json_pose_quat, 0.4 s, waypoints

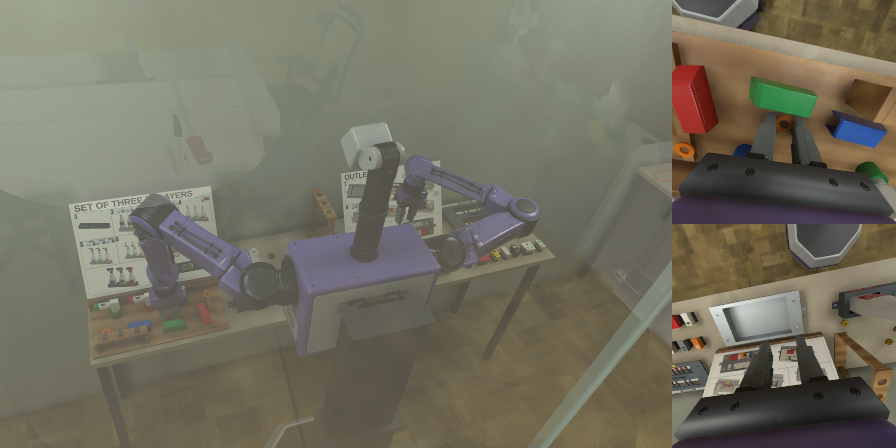R 405 -336 274, 1 0 -100, -4 100 0, 34. L 388 447 12, 0 0 -100, -3 100 0, 25. Base. Camera -717 455 1361, 68 -33 -65, -34 -93 12
{"right": {"position": [0.405, -0.336, 0.274], "rotation": [0.003, -0.019, 1.000, 0.000], "gripper": 0.034}, "left": {"position": [0.388, 0.447, 0.012], "rotation": [0.002, 0.015, -1.000, 0.000], "gripper": 0.025}, "base": [0.000, 0.000, 0.000]}

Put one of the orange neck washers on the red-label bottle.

{"left": {"position": [0.389, 0.437, 0.063], "rotation": [0.001, 0.015, -1.000, 0.000], "gripper": 0.023}}
